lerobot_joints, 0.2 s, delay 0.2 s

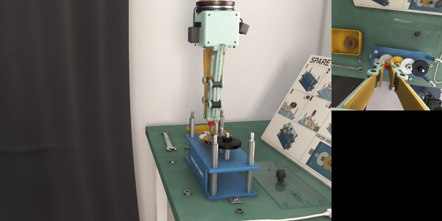R joints 44 48 86 0 46 47, 667 -611 150, 0 0 -100, -100 2 0, 15. Torso joints 202. Base. Camera -143 -348 370, 95 -17 -25, -18 -98 0
{"j1.pos": 43.8, "j2.pos": 48.1, "j3.pos": 85.8, "j4.pos": 0.1, "j5.pos": 46.4, "j6.pos": 47.0, "grip.pos": 8, "t1.pos": 202.0, "forward.pos": 0.0, "left.pos": 0.0, "turn_left.pos": 0.0}

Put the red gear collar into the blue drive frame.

{"j1.pos": 43.8, "j2.pos": 48.6, "j3.pos": 86.0, "j4.pos": 0.1, "j5.pos": 45.6, "j6.pos": 47.0, "grip.pos": 0, "t1.pos": 202.0, "forward.pos": 0.1, "left.pos": 0.0, "turn_left.pos": 0.0}
